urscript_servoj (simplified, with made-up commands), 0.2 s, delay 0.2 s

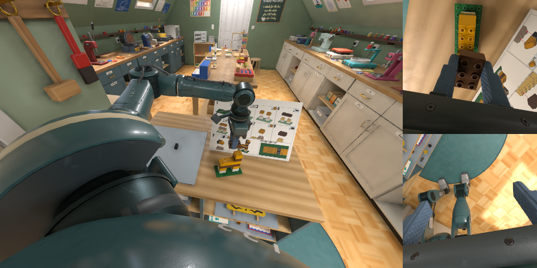R joints -24 133 30 118 -55 72 -137, 379 -263 316, 0 0 -100, 0 -100 0, 110. L joints 92 61 -97 109 90 -85 8, 430 283 185, 0 0 -100, 64 77 0, 30. Torso joints 459. Base. Head 50 41. Camera 83 65 575, 48 58 -66, 77 -64 0
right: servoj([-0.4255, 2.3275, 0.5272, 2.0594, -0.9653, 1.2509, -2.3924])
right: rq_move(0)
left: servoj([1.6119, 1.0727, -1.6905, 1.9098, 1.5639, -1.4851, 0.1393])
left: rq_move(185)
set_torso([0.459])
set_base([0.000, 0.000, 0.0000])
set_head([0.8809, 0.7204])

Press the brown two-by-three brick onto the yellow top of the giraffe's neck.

right: servoj([-0.4259, 2.3269, 0.5268, 2.0605, -0.9658, 1.2500, -2.3919])
left: servoj([1.5655, 0.9571, -1.7053, 1.8041, 1.5373, -1.4325, 0.3121])
left: rq_move(255)
set_base([0.000, 0.000, -0.0002])
set_head([0.8782, 0.7207])
